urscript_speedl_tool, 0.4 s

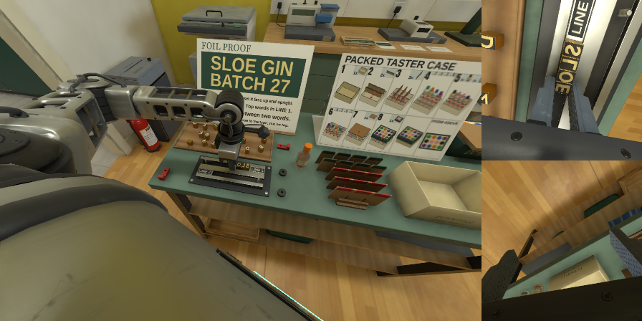R 418 197 -43, 0 100 0, -85 0 52, 110. L -24 415 311, 0 100 0, -19 0 -98, 18. Base. Head 31 52. Camera 453, 0 79 62, 100 0 0

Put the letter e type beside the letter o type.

speedl(in_tool([0.000, 0.000, 0.000, 0.00, 0.00, 0.00]), a=5) # right
rq_move(0) # right
speedl(in_tool([-0.002, 0.000, -0.001, 0.00, -0.01, 0.00]), a=5) # left
rq_move(180) # left
set_base([0.000, 0.000, 0.000])
set_head([0.00, 0.00])
